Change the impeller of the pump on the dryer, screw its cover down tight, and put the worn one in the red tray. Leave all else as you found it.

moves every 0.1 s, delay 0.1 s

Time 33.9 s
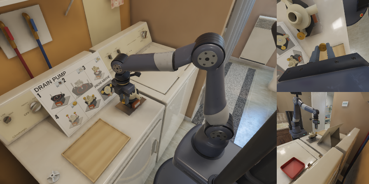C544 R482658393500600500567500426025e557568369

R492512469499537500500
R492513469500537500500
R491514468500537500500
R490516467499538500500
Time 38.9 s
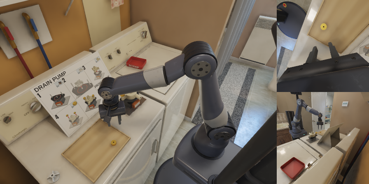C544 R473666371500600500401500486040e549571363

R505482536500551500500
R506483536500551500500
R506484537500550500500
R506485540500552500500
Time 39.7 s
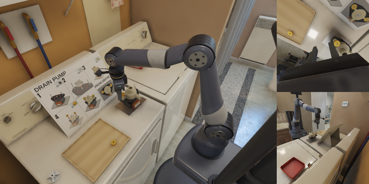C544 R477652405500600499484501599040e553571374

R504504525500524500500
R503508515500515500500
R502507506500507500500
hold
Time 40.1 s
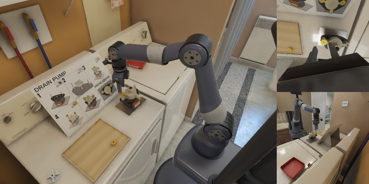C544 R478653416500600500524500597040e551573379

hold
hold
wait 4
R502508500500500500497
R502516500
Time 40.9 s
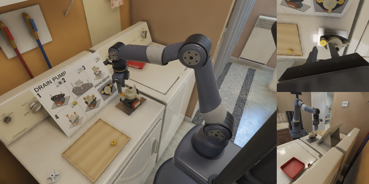C544 R478654417500600500525500597040e551573379

R502519501
R502517501
R502514500
R501511499
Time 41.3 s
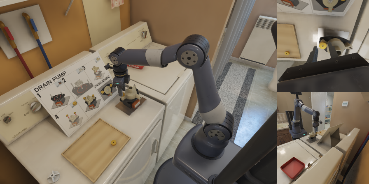C544 R479662417500600500525500597037e549575380

R501507500
R501502500
hold
R501499500500500500463
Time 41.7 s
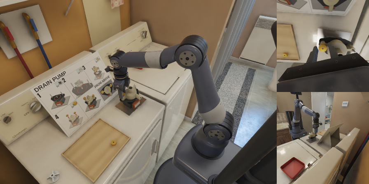C544 R479665417500600500525500597037e548575381

R501499500
hold
hold
hold
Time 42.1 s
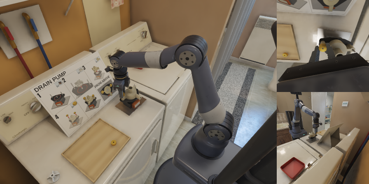C544 R479665417500600500525500597025e548575381

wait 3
R501499500501477500500
R501499500501454500500
R501499500501446500500
R501499500501444500500
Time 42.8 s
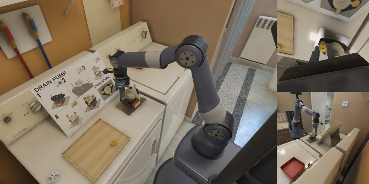C544 R479665417500600500493500600025e548575381

R501499500501444500500
R501499500501445500500
R501499500500445500500
R501499500500444500500
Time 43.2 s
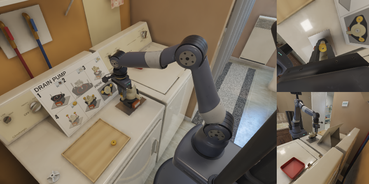C544 R479665417500600500415500553025e548575381

R501499500500444500500
R501499500501445500500
R501499500501445500500
R501499500500444500500
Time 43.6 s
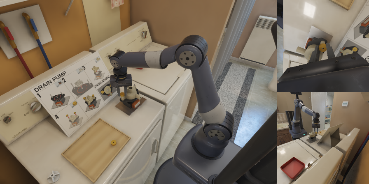C544 R479665417500600500404500473025e548575380

R501499500500444499500
R501499500501444499500
R501499500501444500500
R501499500501445500500
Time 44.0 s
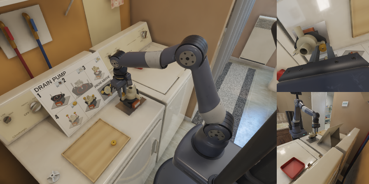C544 R479665417500600500447500415025e548575381

R501499500501445500500
R501499500501445500500
R501499500501444500500
R501499500501444500500
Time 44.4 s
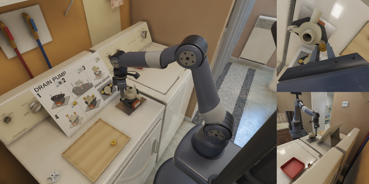C544 R479665417500600499536499407025e548575381

R501499500501445500500
R501499500501445500500
R501499500501445500500
R501499500501445500500
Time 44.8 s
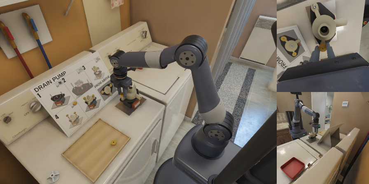C544 R479665417500600499593499464025e548575381

R501499500501445500500
R501499500501445500500
R501499500500444500500
R501499500500449500500
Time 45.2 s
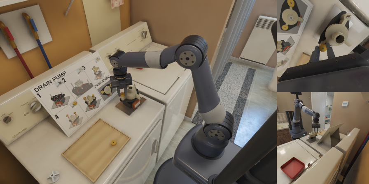C544 R479665417500600500589500545025e548575381

R501499500500468500500
hold
R501499500500498500500
hold
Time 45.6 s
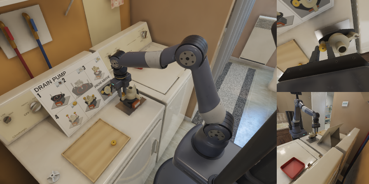C544 R479665417500600500566500575025e548575381

hold
R501499500500501500515
R501499500500506500509
R501499500500525500500
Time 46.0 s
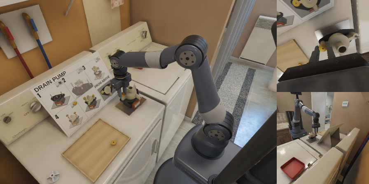C544 R479665417500600500567500575034e548575381

R501499500500544500500
R501499500500553500500
R502500500500555500500
R502500500500556501500
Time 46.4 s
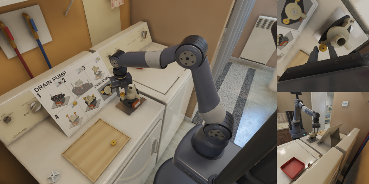C544 R479664417500600500598500519034e548575381

R501499500500555501500
R501499500500555500500
R501499500500556500500
R501499500499555500500
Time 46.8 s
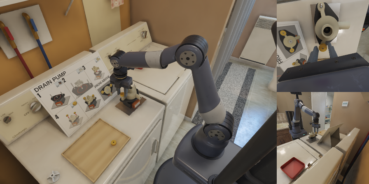C544 R479664417500600500586500449034e548575380

R501499500499555501500
R501500500500555501500
R501499499500555500500
R501499499500555500500
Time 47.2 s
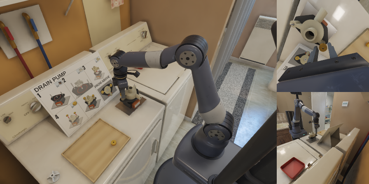C544 R479665417500600500510500400034e548575380

R501500500500555500500
R501500500499555501500
R501499500499555501500
R502499500500555500500
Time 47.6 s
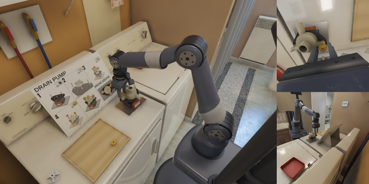C544 R479665417500600500434500425034e548575381

R501499500500556500500
R501499500500556501500
R501499500500555501500
R501499500500555501500
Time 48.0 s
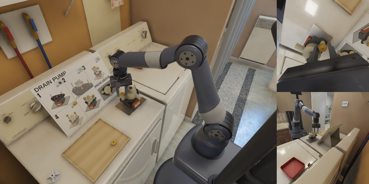C544 R479664417500600500401500489034e548575380

R501500500499554500500
R501500500499554500500
R501499500500555501500
R501499500500556501500
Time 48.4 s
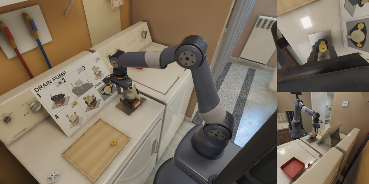C544 R479665417500600500431500573034e548575381

R502499500500555500500
R501500500500556500500
R501499500500551500487
R501499500500532500500
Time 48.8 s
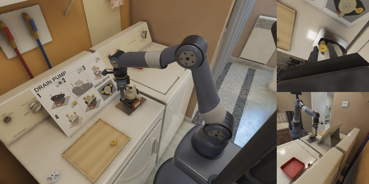C544 R479665417500600500507500600034e548575381

R501499500500509500500
R501500500500479500500
R501499500500456500500
R501499500500446500500
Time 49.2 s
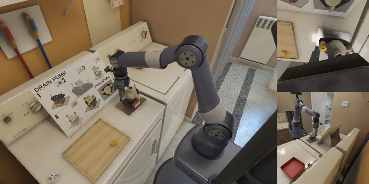C544 R479664417501600500503500600025e548575381

R501499500500445500500
R501499500500444500500
R501499500500444500500
R501499500500445500500
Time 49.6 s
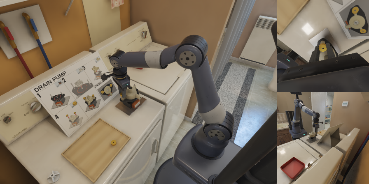C544 R479664417500600500436500577025e548575381

R501499500500445500500
R501499500501444500500
R501499500501445500500
R501499500500445500500
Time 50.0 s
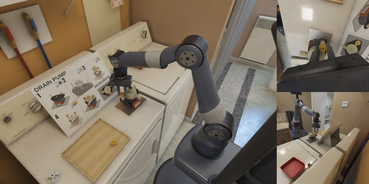C544 R479664417500600500400500504025e549575380

R501499500500445499500
R501499500500444499500
R501500500501444500500
R501500500501445500500
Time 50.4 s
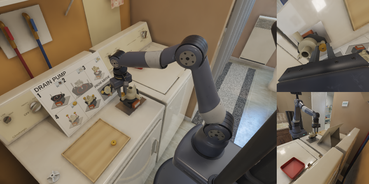C544 R479664417500600500438500422025e549575380

R501500500500445500500
R501499500500444499500
R501500500501445499500
R501499500501444500500
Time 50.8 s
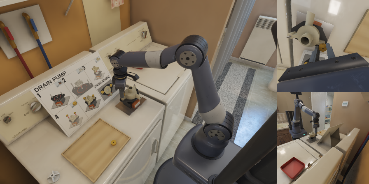C544 R479664417500600500505500400025e548575381

R501499500500444500500
R501499500500445500500
R501499500500445500500
R501499500500444500500
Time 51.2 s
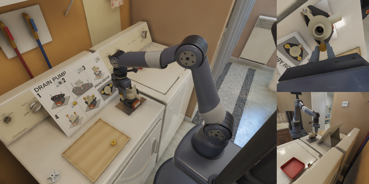C544 R479664417500600500577500436025e548575381

R501499500501445500500
R501499500501445500500
R501499500500444500500
R501499500500445500500
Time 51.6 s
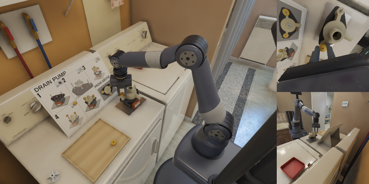C544 R479664417500600500597500525025e549575380

R501499500500448500500
R501499500501467500500
hold
R501500500500498500500
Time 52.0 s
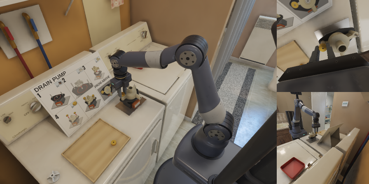C544 R479664417500600500567500574025e549575380

hold
hold
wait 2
R501500500500501500515
R501500500500506500509
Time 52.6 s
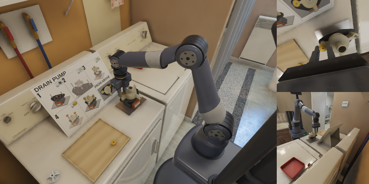C544 R479664417500600500566500575025e549575380

R501499500500525500500
R501499500500544500500
R501499500500553500500
R501499500500554501500
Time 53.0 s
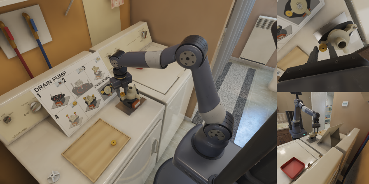C544 R479664417500600500588500547034e548575380

R501499500500556501500
R502499500499555500500
R501500500499555500500
R501500500500555500500
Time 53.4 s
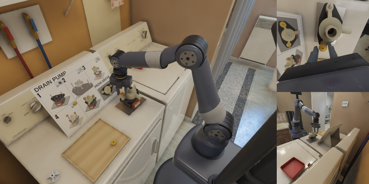C544 R479664417500600500594500467034e548575380

R501499500500556501500
R501499500500556501500
R501499500500555500500
R501499500499556500500
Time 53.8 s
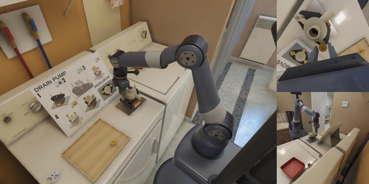C544 R479664417500600500530500405034e548575380

R501499500499555501500
R501499500500555501500
R501500500500555500500
R501500500500555500500
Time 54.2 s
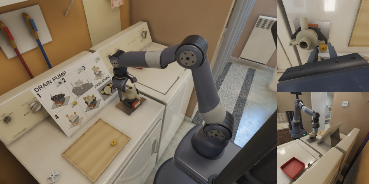C544 R479664417500600500450500413034e548575380

R501499500500556500500
R502499499499555501500
R502499500499555501500
R501499500500555500500
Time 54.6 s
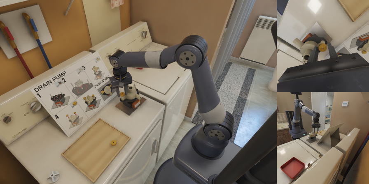C544 R479664417500600500405500468034e548575380

R501500500500555500500
R501500500500555501500
R501499500500555501500
R501499500500555500500
